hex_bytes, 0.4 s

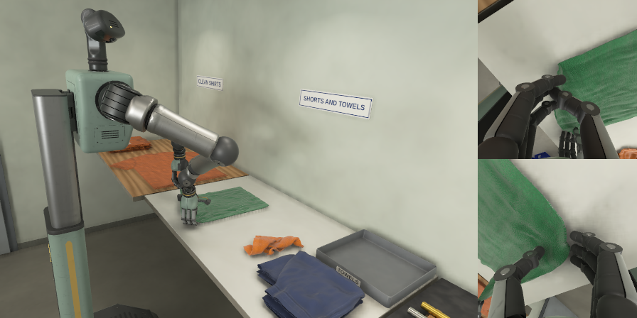R -181 696 1292, 6 95 30, -16 31 -94, 42, tips 0 -30 145, 23 29 147, 0 30 147, -23 29 147. L -273 626 1511, 5 100 1, 100 -5 8, 0, tips 0 -3 140, 23 4 142, 0 -15 150, -23 3 143. Base. Camera 722, 1 30 95, 100 -5 0

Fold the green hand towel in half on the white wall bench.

8037B281E800800800AA08008008008008008008007F1803800800800800800800800800800FFF800800800800800800800800800800800800800800800
